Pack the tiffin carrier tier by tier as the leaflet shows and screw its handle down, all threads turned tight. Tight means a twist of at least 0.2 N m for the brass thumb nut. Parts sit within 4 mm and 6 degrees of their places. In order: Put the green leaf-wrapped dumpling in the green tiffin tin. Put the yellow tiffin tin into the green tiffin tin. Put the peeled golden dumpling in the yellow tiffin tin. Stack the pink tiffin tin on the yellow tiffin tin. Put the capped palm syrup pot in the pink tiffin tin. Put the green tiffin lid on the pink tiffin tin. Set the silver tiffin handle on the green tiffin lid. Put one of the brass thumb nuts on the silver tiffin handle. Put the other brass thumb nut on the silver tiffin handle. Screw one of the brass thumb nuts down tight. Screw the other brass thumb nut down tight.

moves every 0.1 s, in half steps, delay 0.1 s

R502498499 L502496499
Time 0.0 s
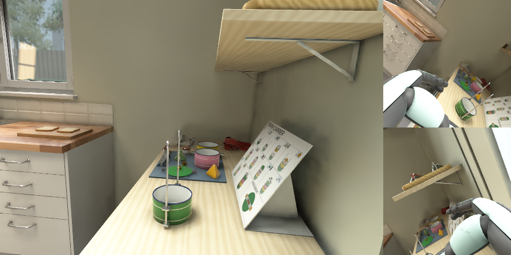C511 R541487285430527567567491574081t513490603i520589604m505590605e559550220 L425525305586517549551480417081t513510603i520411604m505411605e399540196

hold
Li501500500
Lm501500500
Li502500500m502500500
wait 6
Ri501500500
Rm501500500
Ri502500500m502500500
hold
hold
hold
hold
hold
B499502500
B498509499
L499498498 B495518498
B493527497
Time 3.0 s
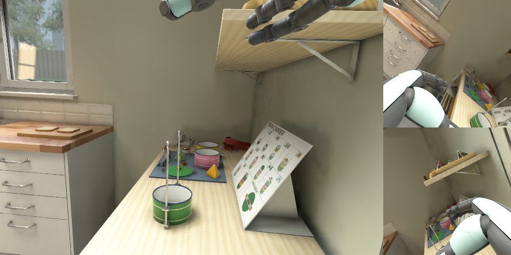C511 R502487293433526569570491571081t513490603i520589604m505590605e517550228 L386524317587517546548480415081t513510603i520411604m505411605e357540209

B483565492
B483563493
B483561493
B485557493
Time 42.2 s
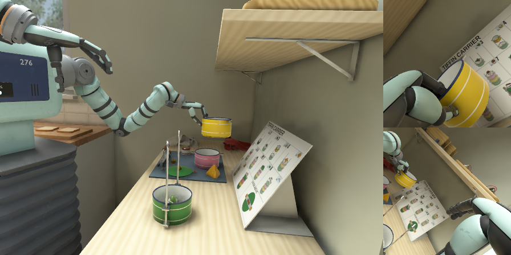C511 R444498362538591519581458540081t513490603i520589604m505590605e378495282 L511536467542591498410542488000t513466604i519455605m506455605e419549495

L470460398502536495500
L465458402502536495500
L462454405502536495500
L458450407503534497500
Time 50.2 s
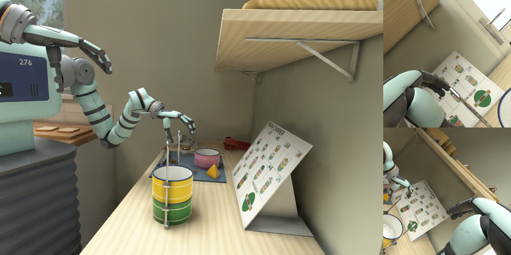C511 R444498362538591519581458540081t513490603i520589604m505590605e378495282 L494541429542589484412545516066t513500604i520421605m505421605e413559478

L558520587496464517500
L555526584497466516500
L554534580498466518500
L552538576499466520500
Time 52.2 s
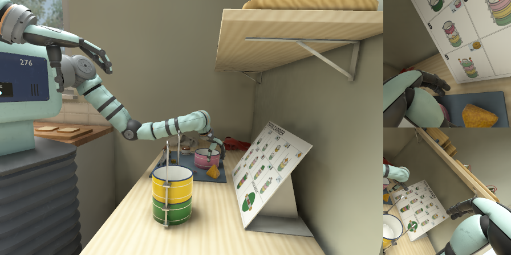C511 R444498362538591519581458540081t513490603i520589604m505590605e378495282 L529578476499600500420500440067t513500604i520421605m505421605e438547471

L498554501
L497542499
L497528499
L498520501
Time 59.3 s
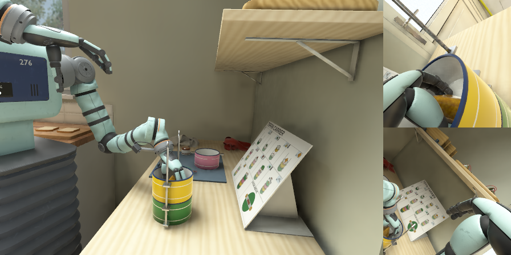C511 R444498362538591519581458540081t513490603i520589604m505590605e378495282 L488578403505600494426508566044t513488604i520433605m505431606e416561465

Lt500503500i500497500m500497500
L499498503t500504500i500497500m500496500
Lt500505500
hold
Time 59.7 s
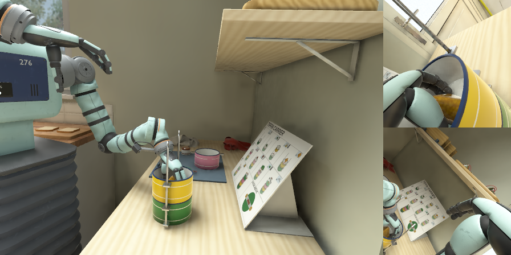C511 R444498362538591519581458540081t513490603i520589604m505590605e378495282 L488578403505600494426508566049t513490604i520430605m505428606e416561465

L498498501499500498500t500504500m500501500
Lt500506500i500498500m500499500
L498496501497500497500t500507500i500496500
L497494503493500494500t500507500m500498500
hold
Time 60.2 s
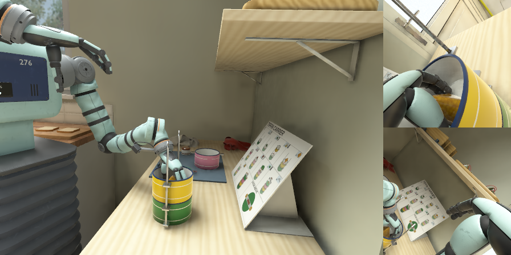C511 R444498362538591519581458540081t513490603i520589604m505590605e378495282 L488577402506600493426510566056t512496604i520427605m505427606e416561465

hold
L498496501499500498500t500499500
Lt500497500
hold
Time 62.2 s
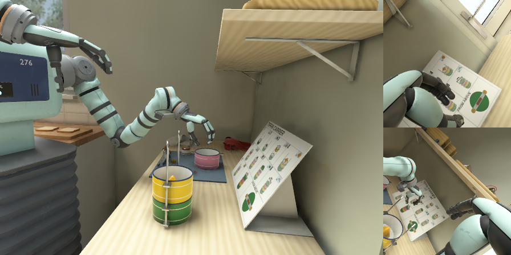C511 R444498362538591519581458540081t513490603i520589604m505590605e377495282 L512545423533594491412534534024t513479604i520443605m505443605e427555467

L512522594494464496500t500499500i500499500m500499500
L504524597495464498500i500499500
L499524599495462498500
L495524600496462500500t500501500m500499500
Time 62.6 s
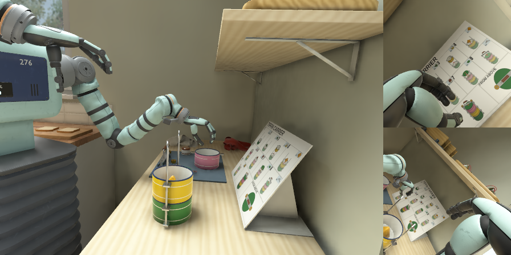C511 R444498362538591519581458540081t513490603i520589604m505590605e377495282 L515550443538592496408538507022t513478604i520443605m505443605e420558472

L492524599497464503500t500501500
L491526600498464505500
L489526600498462505500
L487526601500462506500e487502511
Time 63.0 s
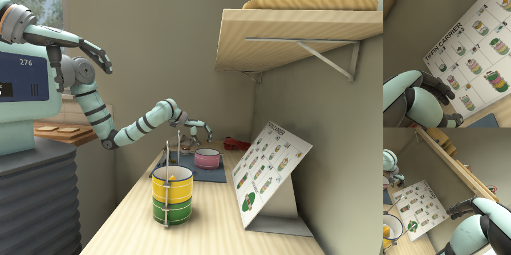C511 R444498362538591519581458540081t513490603i520589604m505590605e378495282 L514555465537593503409536481024t513479604i520442605m505442605e414560474

L486528599501464508500e492500514
L487532595502464510500e497498508
L486536589502466510500
L489536568503474507500
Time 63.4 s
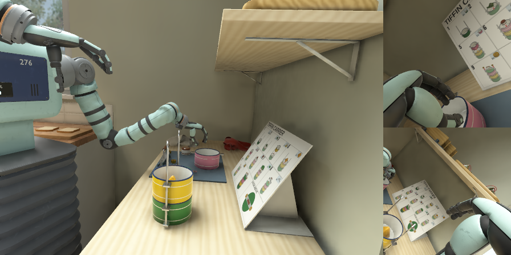C511 R444498362538591519581458540081t513490603i520589604m505590605e377495282 L512562487529595511416531456024t513479604i520442605m505442605e413560477

L493532543502480506500
L495518521
L497504508
L496498501
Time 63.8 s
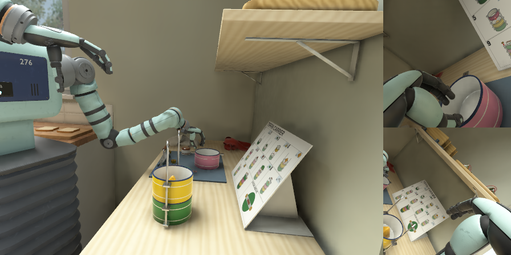C511 R444498362538591519581458540081t513490603i520589604m505590605e377495282 L510569498523596515422528444024t513479604i520442605m505442605e412560477

hold
L497502499
L497522499
L497544499501500502500
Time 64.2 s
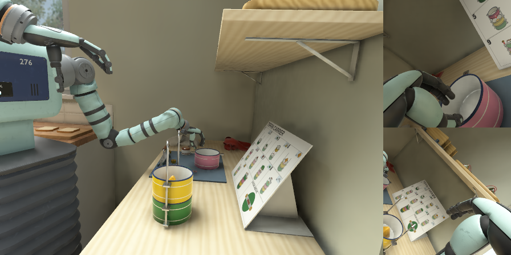C511 R444498362538591519581458540081t513490603i520589604m505590605e377495282 L510570498523596516422528444024t513479604i520442605m505442605e412560477

L497550499
L497544499
L498536501
L498528501
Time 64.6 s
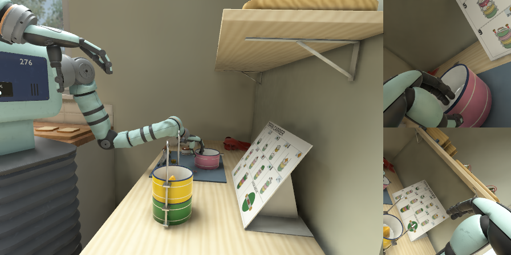C511 R444498362538591519581458540081t513490603i520589604m505590605e377495282 L510580498522596516422527444024t513479604i520442605m505442605e409561477

L497514499
hold
hold
Lt500498500i500502500m500503500
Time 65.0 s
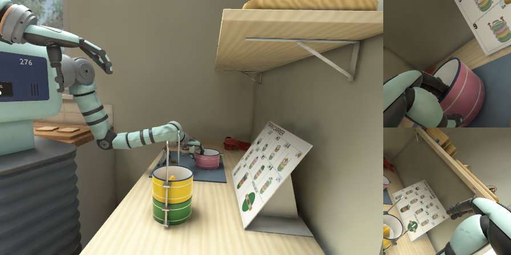C511 R444498362538591519581458540081t513490603i520589604m505590605e377495282 L510584498522596516422527444024t513479604i520442605m505442605e409561477

Lt500496500i500504500m500505500
Li500504500
Lt500496500i500504500m500505500
Lt500497500i500505500m500505500
Lt500497500m500505500
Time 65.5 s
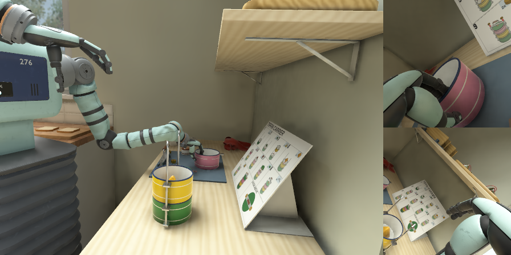C511 R444498362538591519581458540081t513490603i520589604m505590605e377495282 L510584498522596516422527444015t513475604i520447605m505448605e409561477

Lt500497500i500505500m500505500
Lt500496500i500505500m500505500
Li500505500m500505500
Lt500496500i500505500m500505500
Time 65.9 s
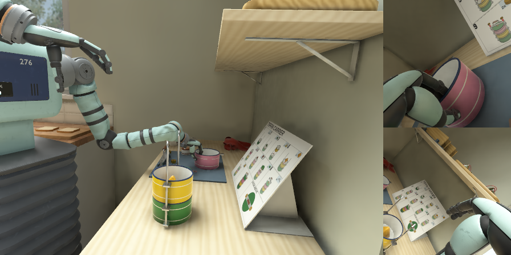C511 R444498362538591519581458540081t513490603i520589604m505590605e377495282 L510584498522596516422527444005t513471604i520453605m505454605e409561477

Lt500496500i500505500
Lt500496500m500500499
L497494499t500499500i499502499m500502499
L497482499t500494498i498504498m499505498
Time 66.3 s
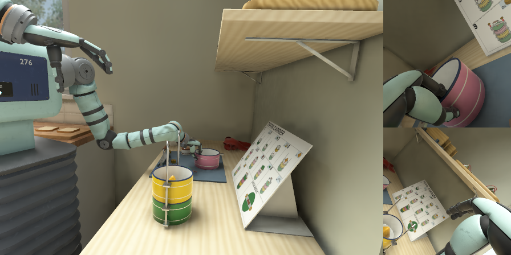C511 R444498362538591519581458540081t513490603i520589604m505590605e377495282 L510584498522596516422527444000t513468605i521456606m506456606e409561477

L498466501t501489495i498506497m499508497e506498504
L498456501t502485494i498506497m499508496e508498505
L497454499e511498500
L497456499i498507497
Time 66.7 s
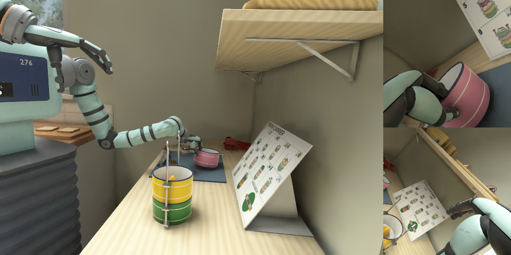C511 R444498362538591519581458540081t513490603i520589604m505590605e378495282 L510578498522596516422527444000t513468604i520457605m505458606e410561478

L498462501i499506498
L498476501
L497488499
hold
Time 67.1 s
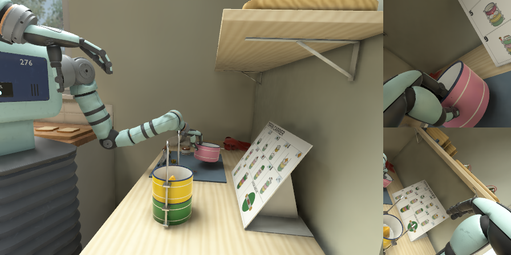C511 R444498362538591519581458540081t513490603i520589604m505590605e378495282 L510572498522596516421527444000t513468604i520457605m505458605e412560477

hold
L500476487500508496500
L503456473500518494500
L506452453498526494500
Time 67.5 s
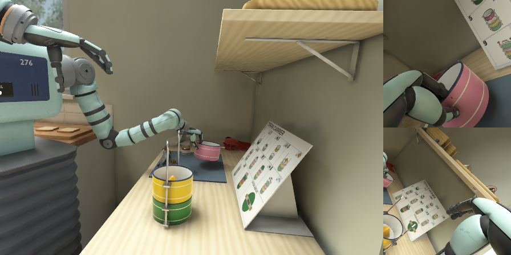C511 R444498362538591519581458540081t513490603i520589604m505590605e378495282 L511569496524596515420528448000t513468604i520458605m505458605e412560477

L506454436497532493500
L504458426497536493500
L503462422497538493500
L502462420497538493500e504494511
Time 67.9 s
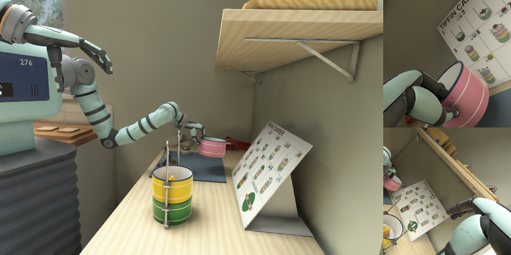C511 R444498362538591519581458540081t513490603i520589604m505590605e378495282 L513560481531595507411531468000t513468604i520458605m505458605e412560478

L499460419499536492500e507494512
L496458420498536490500
L491458420497538493500
L487454421500538494500
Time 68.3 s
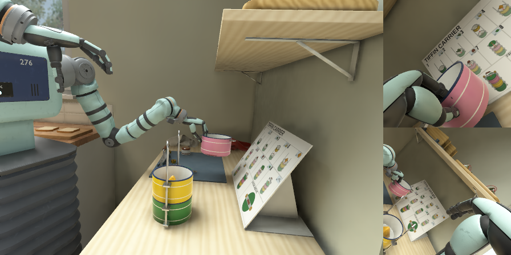C511 R444498362538591519581458540081t513490603i520589604m505590605e378495282 L513552463537593496407537493000t513468604i520458605m505458605e414559480

L485450420499538492500
L481448422497538493500
L478446425500538494500
L474440426500538496500
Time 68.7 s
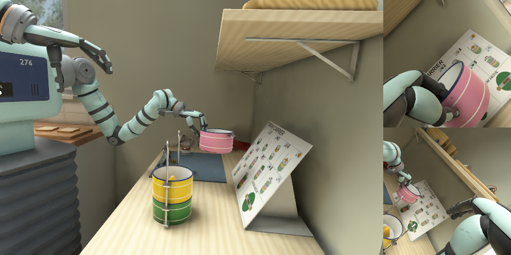C511 R444498362538591519581458540081t513490603i520589604m505590605e378495282 L510542446539591486411541520000t513468604i520458605m505458605e418557481

L471436430500538496500
L466434432500538496500
L461432436500538496500
L455430442503538497500
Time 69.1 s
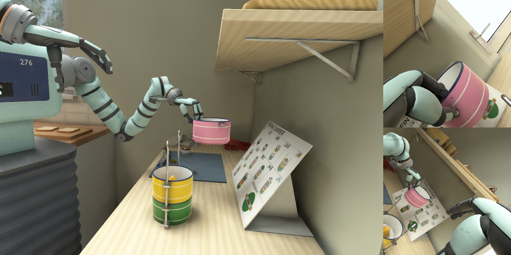C511 R444498362538591519581458540081t513490603i520589604m505590605e378495282 L503529430536590477421543544000t513468604i520458605m505458605e427552482

L448430447503538497500t501485494e548464503
L442434454502538499500e542464503
L436446462503536501500e534466511
L434486473503534501500
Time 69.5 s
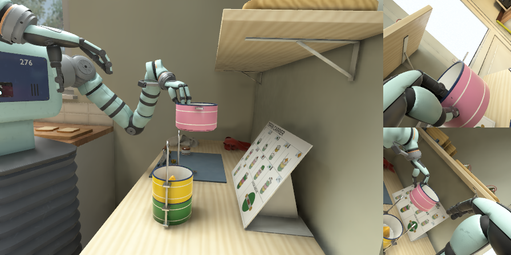C511 R444498362538591519581458540081t513490603i520589604m505590605e377495282 L492515419530591470437543565000t512468604i520458605m505457605e437544483

L437530485503532501500
L456564495501522502500
L475582501499512503500e427560487
L488574502e433552480
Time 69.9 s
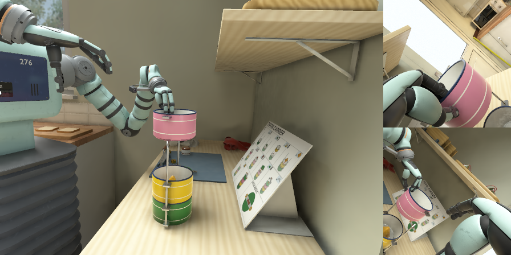C511 R444498362538591519581458540081t513490603i520589604m505590605e377495282 L481524416524591467451541577000t512468604i520458605m505457606e432547486

L496554500500502500500e452534486
L497528499
hold
hold
